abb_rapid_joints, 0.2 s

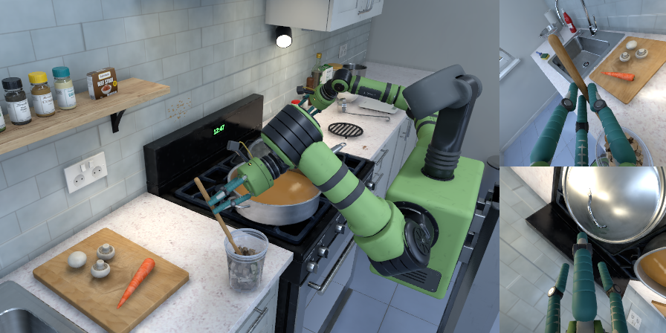R joints 126 72 -116 88 -106 63 -51, 597 -504 1171, 65 -23 -72, -68 25 -69, 61. L joints 139 18 -132 120 82 -105 -39, 478 252 1197, 46 79 -40, 87 -50 0, 19. Torso joints 771. Camera 2 886 1722, 46 -76 -47, -85 -53 3
T_ROB_R: MoveAbsJ [125.8,71.5,-116.0,87.7,-105.6,62.7,-51.1], vmax, fine, tool0;
T_ROB_R: g_MoveTo 60.6;
T_ROB_L: MoveAbsJ [138.8,18.4,-131.8,120.2,81.6,-105.3,-38.8], vmax, fine, tool0;
T_ROB_L: g_MoveTo 18.5;
Set_torso [771.3];

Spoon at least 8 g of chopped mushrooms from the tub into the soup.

T_ROB_R: MoveAbsJ [125.7,71.6,-116.0,87.6,-105.5,62.6,-51.3], vmax, fine, tool0;
T_ROB_L: MoveAbsJ [135.5,17.6,-132.0,120.7,81.2,-104.4,-35.4], vmax, fine, tool0;
T_ROB_L: g_MoveTo 0.0;
